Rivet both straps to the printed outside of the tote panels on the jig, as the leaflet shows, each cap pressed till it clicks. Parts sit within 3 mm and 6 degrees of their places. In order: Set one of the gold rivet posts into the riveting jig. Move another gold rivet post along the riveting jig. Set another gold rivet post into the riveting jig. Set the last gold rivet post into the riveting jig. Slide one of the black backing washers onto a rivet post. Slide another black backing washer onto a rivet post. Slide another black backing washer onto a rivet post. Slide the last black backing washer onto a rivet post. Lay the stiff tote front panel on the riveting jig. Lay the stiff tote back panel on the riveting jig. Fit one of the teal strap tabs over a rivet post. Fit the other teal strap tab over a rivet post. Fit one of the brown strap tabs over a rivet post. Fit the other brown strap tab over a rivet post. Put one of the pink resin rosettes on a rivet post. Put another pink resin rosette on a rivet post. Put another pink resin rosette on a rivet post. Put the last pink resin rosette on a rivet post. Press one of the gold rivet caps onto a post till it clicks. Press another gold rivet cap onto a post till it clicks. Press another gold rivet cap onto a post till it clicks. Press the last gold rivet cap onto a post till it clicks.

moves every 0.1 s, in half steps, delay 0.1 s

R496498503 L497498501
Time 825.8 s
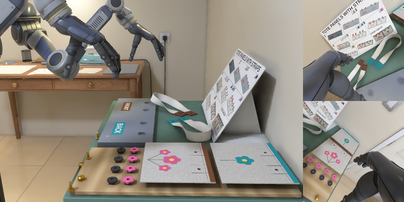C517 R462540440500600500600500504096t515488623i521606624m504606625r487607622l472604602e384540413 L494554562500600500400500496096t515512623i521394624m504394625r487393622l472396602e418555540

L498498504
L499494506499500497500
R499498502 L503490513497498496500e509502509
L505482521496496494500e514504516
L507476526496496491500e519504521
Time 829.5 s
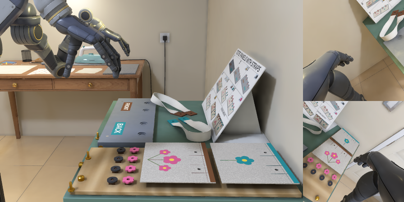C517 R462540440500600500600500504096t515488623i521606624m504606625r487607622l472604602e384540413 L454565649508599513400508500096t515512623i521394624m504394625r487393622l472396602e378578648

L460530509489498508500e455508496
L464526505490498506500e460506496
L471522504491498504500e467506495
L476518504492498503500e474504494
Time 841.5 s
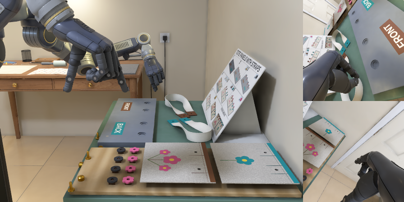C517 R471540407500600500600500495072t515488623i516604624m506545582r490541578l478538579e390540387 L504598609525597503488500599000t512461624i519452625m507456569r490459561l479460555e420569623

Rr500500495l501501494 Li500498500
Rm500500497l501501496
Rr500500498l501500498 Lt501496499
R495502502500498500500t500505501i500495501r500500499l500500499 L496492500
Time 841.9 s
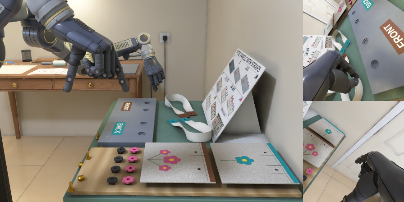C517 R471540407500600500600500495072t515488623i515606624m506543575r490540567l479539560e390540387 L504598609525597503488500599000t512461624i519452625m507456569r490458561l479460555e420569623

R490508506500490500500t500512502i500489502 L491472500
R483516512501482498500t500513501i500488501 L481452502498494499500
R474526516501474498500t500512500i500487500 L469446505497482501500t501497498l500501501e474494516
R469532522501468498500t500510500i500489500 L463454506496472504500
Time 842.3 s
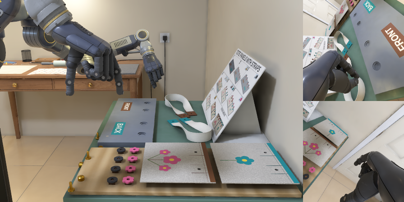C517 R469542409500600500600500502056t515499625i515595626m506544574r490540567l479539560e389543387 L502592610525597503486500599000t512461624i519452625m507456569r490458561l479460555e419568624

R468532524501466498500t500512500i500488500 L465470507495468506500i501498500
R469534522501464498500t500513500i500488500 L469488509493466505500l500500499
R469536522501464498500t500510500i500488500 L470496510494466504500
R469534522501466498500t500509500i500488500 L470498510496466504500i500498500
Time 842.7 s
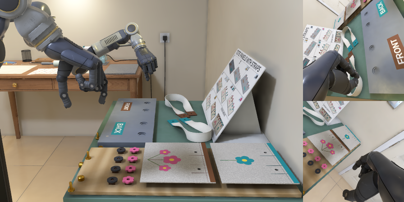C517 R463550414501600501596498528034t515513625i515579625m506544574r490540567l479539560e385553390 L494585611521598505463503593000t512461623i520452625m507456569r490458561l478460556e411570626

R469532522501466498500t500508500i500489500e482532513 L470498510496466504500t502496499
R469534522501466498500t500510500i500495500 L471500508496466504500m500500499
R470534521503466499500t500501499i500497499 L471500508495466506500i500498500
R471534523503466499500t501510498i501488497m500500498r500501498l500500499 L470498510495466506500i500498500e468514493
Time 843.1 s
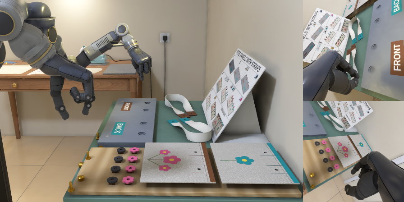C517 R456558419503600502585497553016t515524625i516566626m506544574r490540567l479539560e381562394 L488585613516598507439505579000t512461623i520452625m507456569r490458561l478460555e403576624

R471536523501466498500t500504500i500498500m500499500r500500499l501500500 L472500511496466504500t501496499i500498500e468512493
R469542522500466500500t500509498i500494498m500500499r500500499l500500499 L470500510496466504500
R469552522500466500500t499498501i499505502m500500501l501500500 L470498510496466504500
R474566521501468498500t499498501i499504501r500500501l500500501 L472498511496466504500
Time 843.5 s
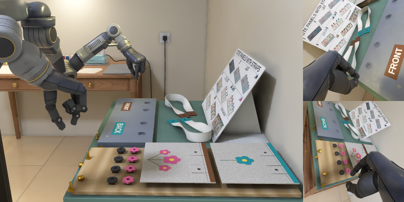C517 R450566424503600503568496573006t516531624i516560624m506543574r490540565l479539559e379570398 L481585615510599506420505560000t512461623i520452625m507456568r490458561l478460555e396579622

R483582516501478498500r500500501l500500501e478552545 L472500511494468504500
R492594512500490500500e474552552 L471500508493468505500
R496596507e478552558 L470498510495466506500
R500588504e483546556 L470500510496466504500
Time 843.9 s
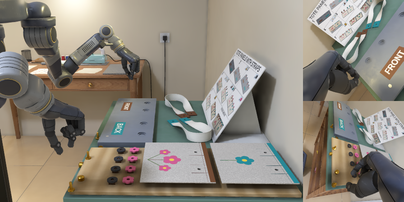C517 R446585428503600504554495584010t515529625i515564625m506544574r490540566l479539560e374582409 L475585617506600504407504537000t512461623i520452625m507456568r490458561l478460555e391583619

R501568503500500500500e487532545 L470500510496466504500
R499544502 L473498509496470504500t501497499
R497520501 L479498507497476505500
R498504499 L487500504498484504500
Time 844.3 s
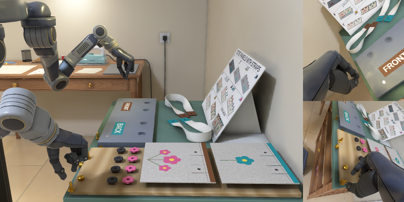C517 R446600429503600505554495584010t515529625i515564625m506544574r490540566l479539560e371589419 L469585620502600501401502512000t512461623i520452625m507456568r490458561l478460555e387586615

L493500501
L497500501500498500500
L497498501
hold
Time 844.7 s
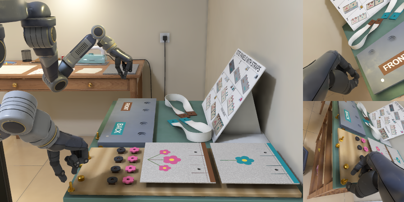C517 R446601428503600504554495584010t515529625i515564625m506544574r490540566l479539560e371589419 L467585620500600500400500504000t512461623i520452625m507456568r490458561l478460555e386586615

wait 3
R496500498
hold
R497498501
hold
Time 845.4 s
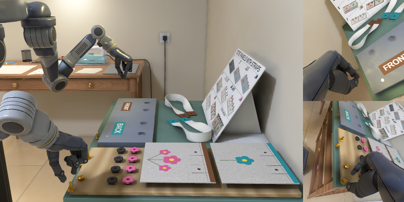C517 R446601428503600504554495584010t515529625i515564625m506544574r490540566l479539560e370589419 L467585620500600500400500505000t512461623i520452625m507456568r490458561l478460555e387586615

hold
R498510499
R500526500
R501532503
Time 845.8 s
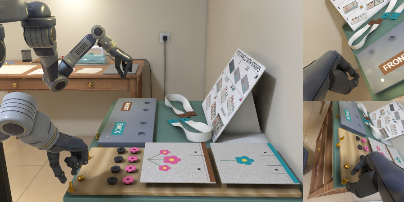C517 R446603428503600504554495584010t515529625i515564625m506544574r490540566l479539560e370590420 L467585620500600500400500505000t512461623i520452625m507456568r490458561l478460555e387586615

R499528502
R497518501
hold
hold
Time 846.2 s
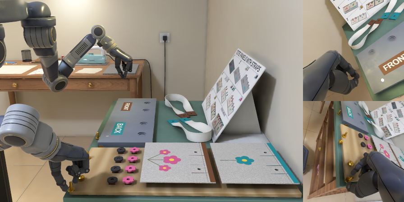C517 R446608429503600505554495584010t515529625i515564625m506544574r490540566l479539560e370592424 L467585620500600500400500505000t512461623i520452625m507456568r490458561l478460555e387586615

Rt500504500i500499500
Rt500507500i500496500
hold
Rt500506499i500496500
Rt500506500i500495500
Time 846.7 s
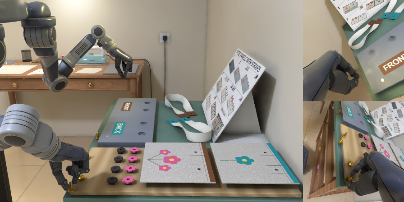C517 R446608429503600504554495584003t515535625i515561625m506544574r490540566l479539560e370592424 L467585620500600500400500505000t512461623i520452625m507456568r490458561l478460555e387586615

hold
Rt500504500i500495500
Rt501503499i501497499
Rt501507497i501493497m500500498r500500498l500500498
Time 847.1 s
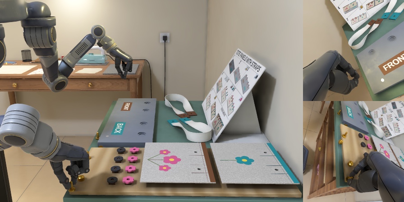C517 R446608429503600504554495584000t515539625i516558626m506544574r490540566l479539560e370592424 L467585620500600500400500505000t512461623i520452625m507456568r490458561l478460555e387586615

Rt501511495i502489495m500500497r500500497l501500497
Rm500500497r500500497
Rt501511496m500500497r500500497l501501497
Rt501508498i501493498m500500497r500500497
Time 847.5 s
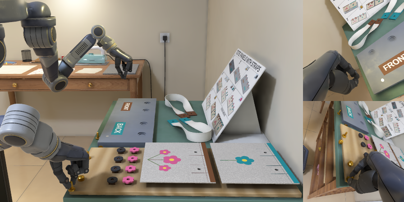C517 R446608429503600504554495584000t515540624i516556625m506544572r490540564l479539557e370592424 L467585620500600500400500505000t512461623i520452625m507456568r490458561l478460555e387586615

Rt501505499i501496499m500500497r500500497l500500498
Rm500500497r500500497l500500498 Li500497500
Rm500500497r500501498
R500484504l500501499
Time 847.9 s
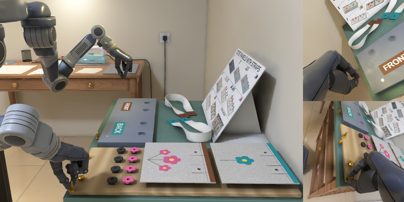C517 R446608429503600504554495584000t515539624i516557625m506544568r490540560l479540554e370592424 L467585620500600500400500505000t512461623i520452625m507456568r490458561l478460555e387586615

R504464511r499502500
R516462535
R532470565e529496483
R541482583e538500487 Li500498500
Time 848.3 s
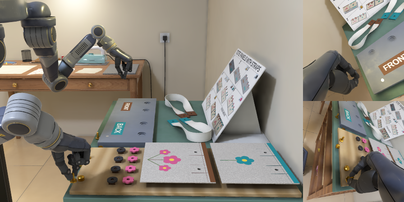C517 R448602433503600504554495584000t515539624i517557625m506544566r490542559l479541553e372591421 L467585620500600500400500505000t512461623i520452625m507456568r490458561l478460555e387586615

R544492591t501506498m500500501e543504495
R544498591t501507498i501493498m500501500r500500499
R543498589t501508497m500500499l500500499
R544498591t501509497i501491497m500500497r500501498l500501498
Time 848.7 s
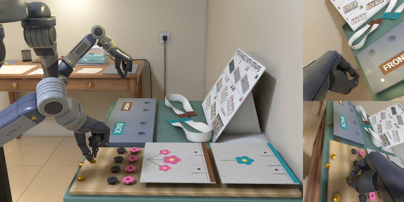C517 R458600452502600504554495584000t515540624i517557625m506544567r490542559l479541553e382591419 L467585620500600500400500505000t512461623i520452625m507456568r490458561l478460555e387586615

R544500591t501510496i501490496m500500497r500501498
R545500589i501489496r500501498
R545500589t501510496
R546500588e579484504
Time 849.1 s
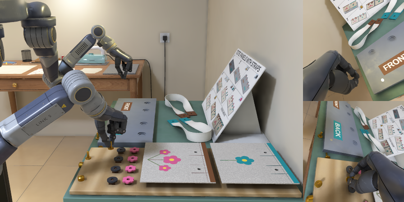C517 R468600473502600504554495584000t515540624i516556625m506545563r490543557l478542551e397590419 L467585620500600500400500505000t512461623i520452625m507456568r490458561l478460555e386586615

R546500588e581480509
R545500589
R545500589
R546502588
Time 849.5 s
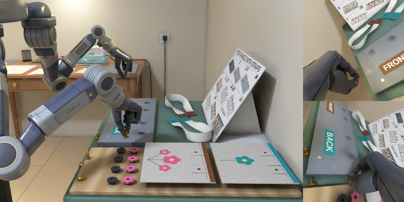C517 R478600493502600504554495584000t515540624i516556625m506545563r490543556l478542551e415586421 L467585620500600500400500505000t512461623i520452625m507456568r490458561l478460555e386587615

R545504585
R534510566
R522518540
R512516517
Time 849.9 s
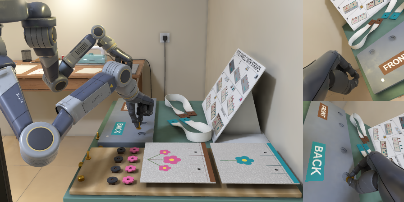C517 R487601512502600504554495584000t515540624i516556625m506545563r490543556l478542551e430582430 L467585620500600500400500505000t512461623i520452625m507456568r490458561l478460555e386587615

R503506504t501508498i501493498m500501499
Rt501504499i501496499m500501500
Rm500500502r500500501l501500501
Rm500499503r500499502l501499502
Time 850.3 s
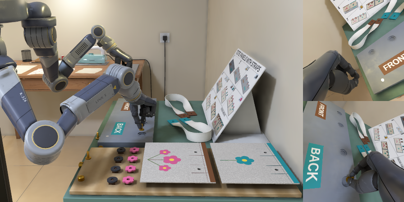C517 R489603514503600504554495584000t515540624i516557625m506545563r490543556l478542551e431582432 L467585620500600500400500505000t512461623i520452625m507456568r490458561l478460555e386587615

hold
Rm500499502
R499498497
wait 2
R495508497502500496500e488504492
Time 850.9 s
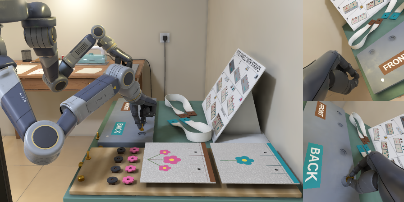C517 R489603514503600504554495584000t515539624i516557625m507544567r490542559l479541553e431582432 L467585620500600500400500505000t512461623i520452625m507456568r490458561l478460555e386587615

R493514496504500491500
R493516496
R495514497
R498512499
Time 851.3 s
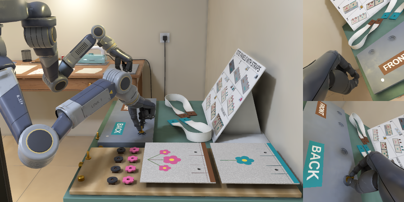C517 R488606514507600507554491584000t515539624i516557625m507544567r490542559l479541553e427584431 L467585620500600500400500505000t512461623i520452625m507456568r490458561l478460555e386586615

R500508500
R502504496
R503502495
R504500493
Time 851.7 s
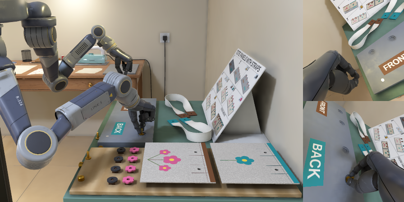C517 R489608514507600506554491584000t515540624i516557626m507544567r490542559l479541553e427585431 L467585620500600500400500505000t512461623i520452625m507456568r490458561l478460555e386586615

R503500495t500503499i500496499r500500501
R502498496t500501500i500499500r500500501
Rt500499500i500501500r500500499
Rt500498500i500502500r500500499
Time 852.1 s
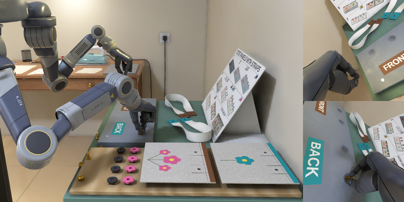C517 R490608513507600506554491584000t515539624i516557626m507544567r490542559l479541553e427585431 L467585620500600500400500505000t512461623i520452625m507456568r490458561l478460555e386586615

Rt500497500i500503500
Rt500496500i500504500
Rt500493500i499505500m500500502r500499503l500499502
Rt500494500m500501504r500498503l500498503
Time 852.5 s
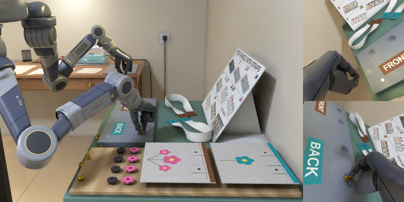C517 R490608513507600506554491584001t515536624i516560626m507544567r490542559l479541553e427585431 L467585620500600500400500505000t512461623i520452625m507456568r490458561l478460555e386586615

Rr500498504
Rt500498500m500501503r500499503l501499503
hold
Rm500500502r500500502
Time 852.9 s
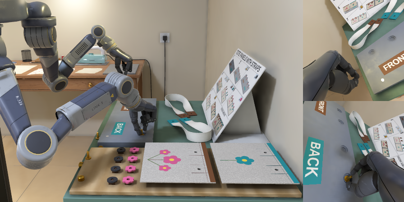C517 R490608513507600506554491584009t515530624i515564626m507545570r490540562l479539556e427585431 L467585620500600500400500505000t512461623i520452625m507456568r490458561l478460555e386586615

Rl500500501
Rr500500502
Rm500499501r500501501l500501501
R496496498
R493480496500498500500m500499501
R484464496500494500500l500500501
R458464499500486500500
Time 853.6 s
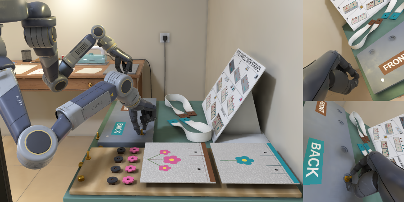C517 R489606513507600506553491584009t515530624i515564626m507544573r490540566l479539559e427584431 L467585620500600500400500505000t512461623i520452625m507456568r490458561l478460555e386586615

R430472501499476502500
R417484501498470504500
R414492502498468504500e483504485
R416498503498466504500e483504485
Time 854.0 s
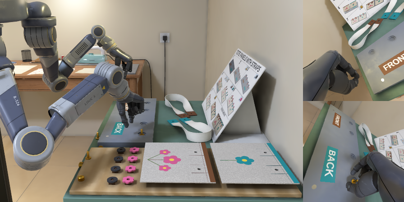C517 R476600513505600507539492592009t515530624i515564626m507543574r490540566l479539560e425585428 L467585620500600500400500505000t512461623i520452625m507456568r490458561l478460555e386586615

R416502503498466504500e480506490
R418504504498468504500e479510494 Li500498500
R423508502497472501500e479510496
R445518502497480501500
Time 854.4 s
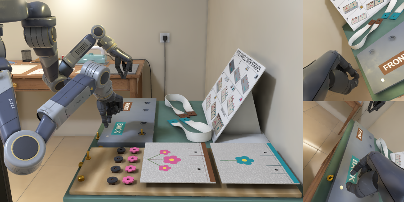C517 R460600514502600506518494598009t515530624i515564626m507543574r490540566l479539560e420586426 L467585620500600500400500505000t512461623i520452625m507456568r490458561l478460555e386586615

R470522501499490502500
R488514501501496503500
hold
R498500499
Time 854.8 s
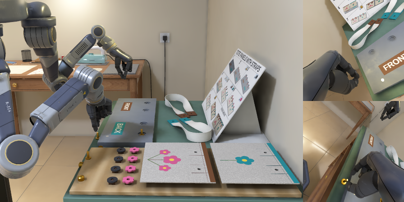C517 R450604514500600505505495600009t515530624i515564626m507543574r490540566l479539560e416589426 L467585620500600500400500505000t512461623i519452625m507456568r490458561l478460555e386586615

hold
R499502497
R499514497
R500528500
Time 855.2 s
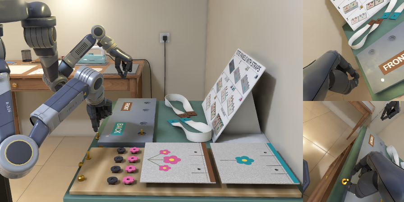C517 R450605514500600505505495600009t515530624i515564626m507543574r490540566l479539560e416589426 L467585620500600500400500505000t512461623i519452625m507456568r490458561l478460555e386586615

R499532502
R498528499 Li500497500
R498516499
hold
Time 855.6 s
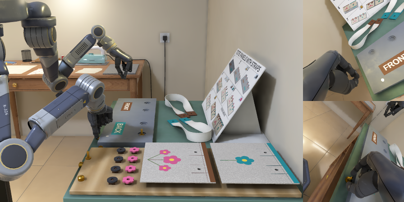C517 R450611515500600505505495600009t515530624i515564626m507543574r490540566l479539560e412591427 L467585620500600500400500505000t512461623i519452625m507456568r490458561l478460555e386586615

hold
Rt500504500i500495500
Ri500494500
Rt500504500i501493500
Rt500504500i501493500
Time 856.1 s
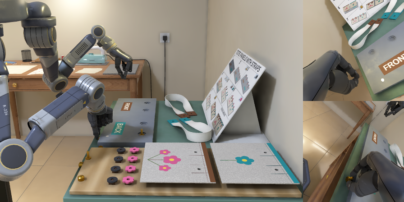C517 R450612515500600505505495600005t515532624i515560626m507543574r490540566l479539560e412591427 L467585620500600500400500505000t512461623i519452625m507456568r490458561l478460555e386586615

Rt500504500i501493500
Rt500504500i501494499
Rt500501500
Rt500506498i501493497m500500499r500500499l500500499
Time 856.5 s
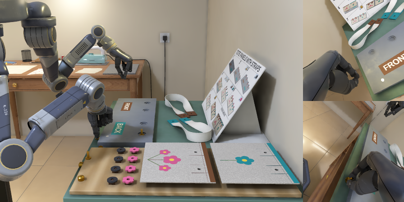C517 R450612515500600505505495600000t515535625i516554626m507543574r490540566l479539560e412591427 L467585620500600500400500505000t512461623i519452625m507456568r490458561l478460555e386586615

Rt501511496i502489496m500500497r500500497l501500497
Rt501513496i502488496
Rm500500497r500500497l501501497
Rm500500497r500500497l501500497
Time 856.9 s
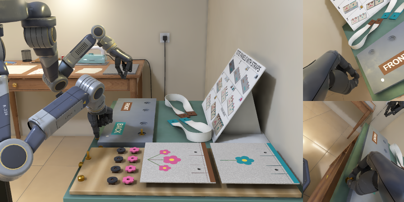C517 R450612515500600505505495600000t515537624i517553626m507544571r490540563l479539557e412591427 L467585620500600500400500505000t512461623i519452625m507456568r490458561l478460555e386586615

Rt502511496m500500497 Li500498500
Rm500500497r500500497l500500498
hold
R498496499m500500497r500501497l500500498
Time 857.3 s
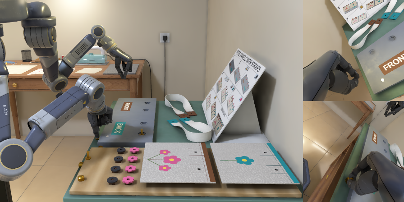C517 R450612515500600505505495600000t515537624i517553626m507544567r491540560l479539554e412591427 L467585620500600500400500505000t512461623i519452625m507456568r490458561l478460555e386586615

R497474496
R499448497m500500497r499501498l500501498
R508426506500502500500t502508498i501491497m500501498r499501499
R515412519500504500500t502505499i500495498m500501499r499502499l500501500e585454504
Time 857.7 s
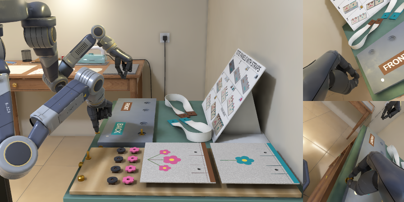C517 R450604515500600505505495600000t515537624i517553626m507544564r490541557l479540552e415589427 L467585620500600500400500505000t512461623i519452625m507456568r490458561l478460555e386586615

R528420538500506500500m500500502r500501501
R540436558500510500500t502507498i501493498
R548458573500512500500t501508497i501492497m500500501
R553480582501514498500t501509497i502490496m500501499l500501500
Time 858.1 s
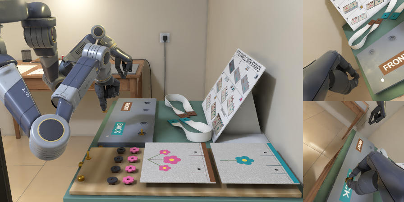C517 R458588525500600505511495599000t516536624i516554626m507544565r490542558l479541552e435578432 L467585620500600500400500505000t512461623i519452625m507456568r490458561l478460555e386587615

R555492583501514498500t501510497i502490496r500501499l500501499
R557498582501514498500t501511496i502489496m500500498e544466564
R557502582501514498500t501512496m500500499r500501498e537466565
R557502582501514498500m500500499e530470569
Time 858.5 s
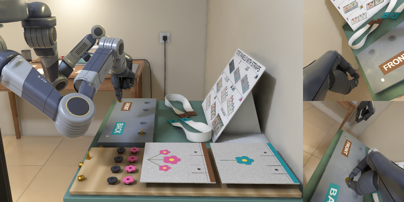C517 R469586542500600504520496598000t516536624i517553626m507545564r490543557l478542551e448570447 L467585620500600500400500505000t512461623i519452625m507456568r490458561l478460555e386587615

R557502582501514498500t501511497i502488496e524470572
R557506582501514498500e519470574
R556516580501514498500e512472575
R554528576502514496500e503478575
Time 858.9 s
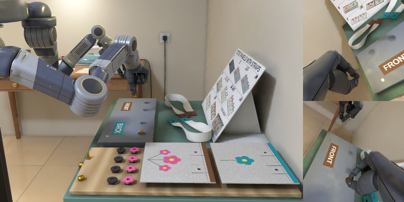C517 R483587564500600504531496595000t516537624i517553626m507545563r490543556l478542551e454562464 L467585620500600500400500505000t512461623i519452625m507456568r490458561l478460555e386587615

R545550563502512496500 L499498497
R535570546501508498500 Li500497500
R520570523
R509556504
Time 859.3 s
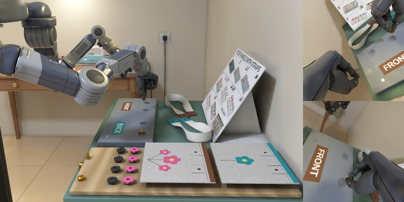C517 R492598578501600504538496592000t516537624i517553626m507545563r490543556l478542551e453559479 L467585620500600500400500505000t512461623i519452625m507456568r490458561l478460555e386587615

R503532495t501509497i501490496
R500510496501502498500t500506498i500493497
Rt500505498i500495498m500500502r500499501l500500501
Rr500499502l501499502
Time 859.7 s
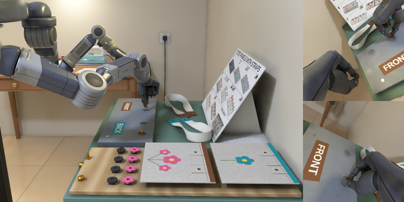C517 R493604578502600505539495592000t516536624i516553626m507545563r490543556l478542551e451562480 L467585620500600500400500505000t512461623i519452625m507456568r490458561l478460555e386587615

R496502498501500498500m500499503r500499502
R494506499504500496500r500499502
R492510498507500495500
R495514497506500496500
